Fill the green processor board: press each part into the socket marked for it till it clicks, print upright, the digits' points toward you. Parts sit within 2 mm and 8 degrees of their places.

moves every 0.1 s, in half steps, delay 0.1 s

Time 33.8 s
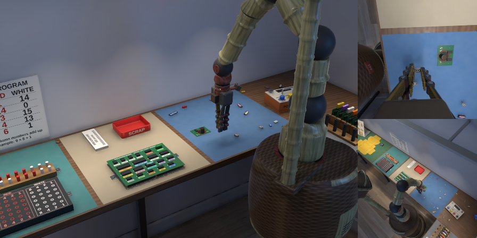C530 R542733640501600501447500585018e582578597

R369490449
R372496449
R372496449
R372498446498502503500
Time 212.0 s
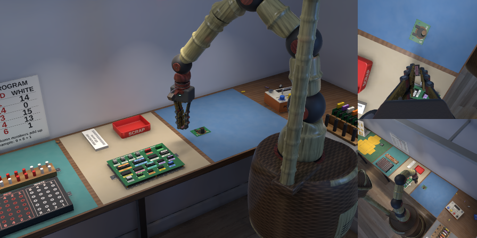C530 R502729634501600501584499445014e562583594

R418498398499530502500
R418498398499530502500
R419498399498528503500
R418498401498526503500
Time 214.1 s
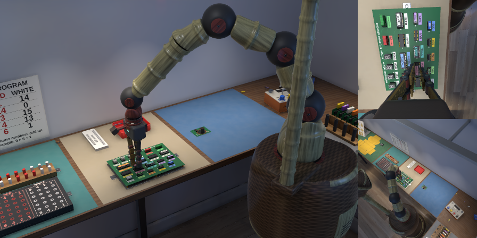C530 R458740583501600500553500415014e534598573

R506496502
hold
R504496501
hold
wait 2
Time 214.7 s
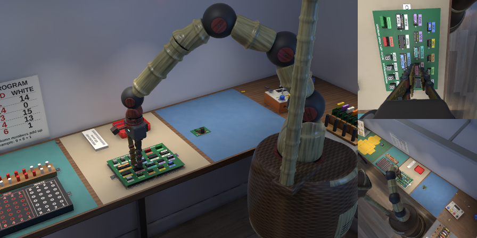C530 R458739583501600500553500415014e535598573

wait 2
R503502500
R503508500500502500500
R503510500
R501508498
R503506500
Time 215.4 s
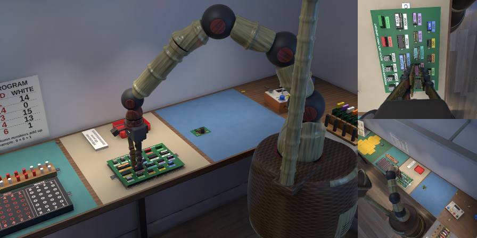C530 R458741583501600500552499415014e534599573

R503506500
R503508500
R503512500
R503518500
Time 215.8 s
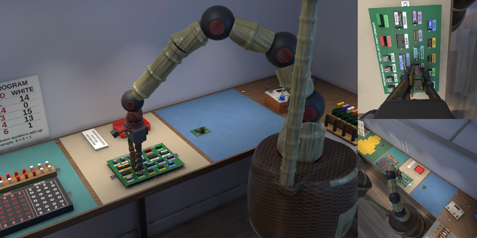C530 R458743583501600500552500415014e533600573

R503524500
R503530500
R504534501
R504526501
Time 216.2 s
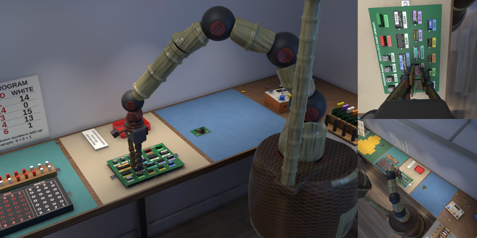C530 R458743583501600500552500415014e532601574

R504512501
R504504501
R504496501
R503492500
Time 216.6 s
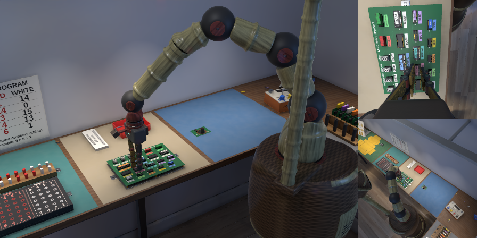C530 R458743583501600500552500415014e532601574

R503490500
hold
hold
R503494500
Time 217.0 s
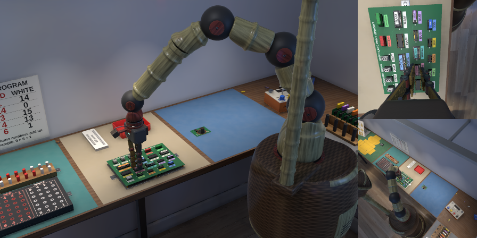C530 R458743583501600500552500415014e533600573

R503496500500500500510
R502496501500500500508
hold
hold
hold
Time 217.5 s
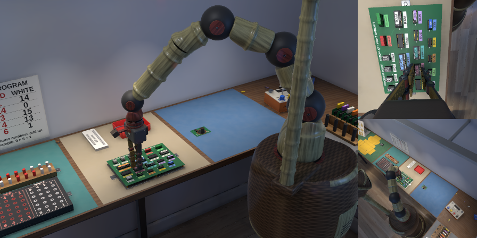C530 R458743583500600500552500415021e533600573

hold
R506492499
R509464505
R514436514
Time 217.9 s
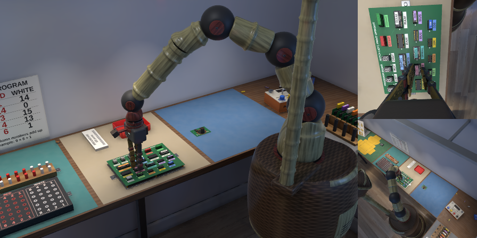C530 R458742583501600500552500415022e533600573

R532424546500502500497
R558440577500504500500
R574462603500506500500
R580482608
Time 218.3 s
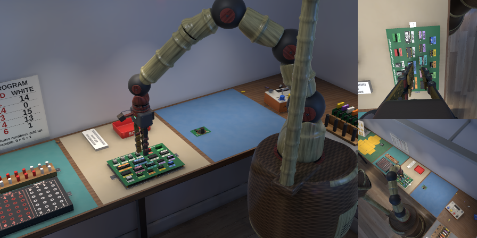C530 R466730594500600500551500414022e542592577

R579494609501504498500
R577498608501506498500
R581496611501506498500
R582498615501506498500
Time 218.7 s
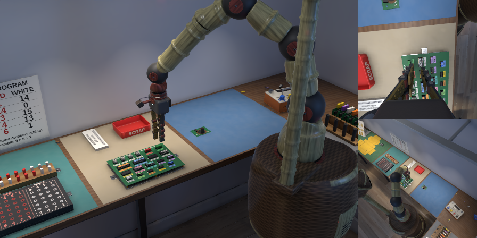C530 R481729615500600500547500412019e551587586

R584498616501506498500
R581498613501508498500
R581498611503506500500
R579498609503506500500
